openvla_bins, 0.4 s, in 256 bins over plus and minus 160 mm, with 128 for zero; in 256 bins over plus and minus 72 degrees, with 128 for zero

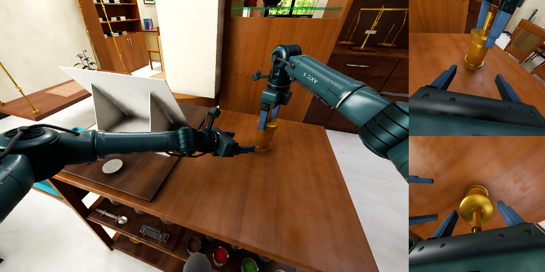R 224 -55 595, -1 80 60, 65 -45 61, 90. L 122 18 569, 80 3 59, 52 45 -72, 89. Base. Camera 441, 0 -79 -61

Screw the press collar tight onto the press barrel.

128 128 128 128 102 108 209 161 127 157 143 138 120 205 128 128 128
